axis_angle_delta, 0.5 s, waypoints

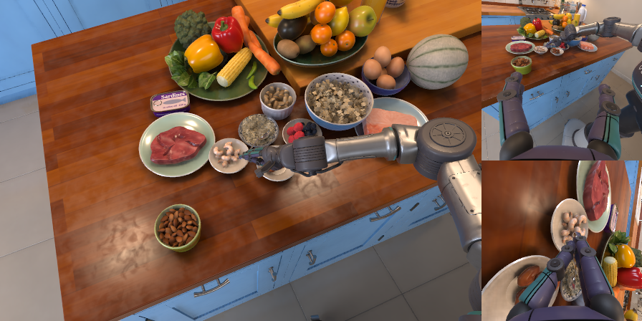R 454 -345 53, 74 -2 -67, 63 -32 70, 0, tips 0 11 96, 8 18 104, -8 16 104. L 308 108 244, 13 -95 -30, -99 -15 5, 83, tips 0 50 96, 8 -49 97, -8 -49 97. Camera 299 4 721, 23 -44 -87, -92 -39 -4

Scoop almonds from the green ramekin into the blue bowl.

right position: 2.3 -1.2 -0.4; rotation: -0.14 -0.90 -0.40 6.0; thumb: 0.0 3.1 -3.3; index: 0.0 -3.9 -1.6; middle: 0.0 -3.8 -1.6
left position: 0.0 0.0 0.0
